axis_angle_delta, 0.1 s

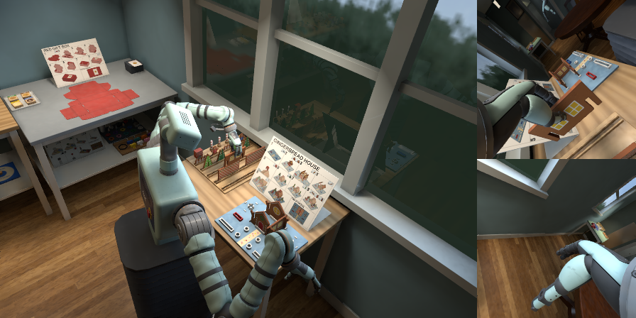R 307 -516 278, 0 0 -100, 70 -71 0, 81, tips 13 -10 103, 18 89 104, 3 90 105. L 411 241 230, 1 -4 -100, -28 96 -4, 3, tips 12 -33 104, 19 -48 107, 3 -49 107. Base. Camera -182 -951 1297, 35 68 -64, 91 -42 5

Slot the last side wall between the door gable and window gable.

right position: 0.0 0.0 0.0; rotation: 0.97 -0.12 0.21 0.1
left position: 0.5 -4.8 1.5; rotation: -0.96 -0.28 -0.04 1.1; gripper: 0.0; thumb: -0.1 -0.8 -0.3; index: 0.0 0.3 0.0; middle: 0.1 0.4 -0.1
base: 0.0 0.0 0.0
